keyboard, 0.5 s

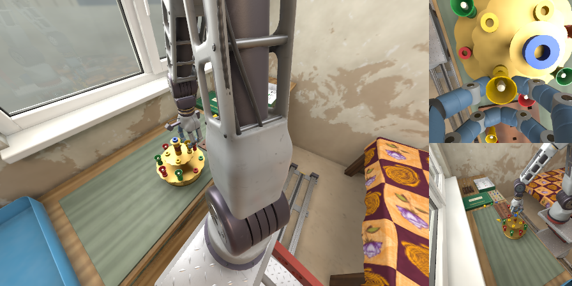R -100 436 441, 0 100 0, -68 0 73, 18, tips 19 -16 145, 18 18 145, -18 4 140, -18 -5 140. Base. Head -53 45. Camera 623, 0 71 71, 100 0 0

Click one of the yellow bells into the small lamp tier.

> f8 x15
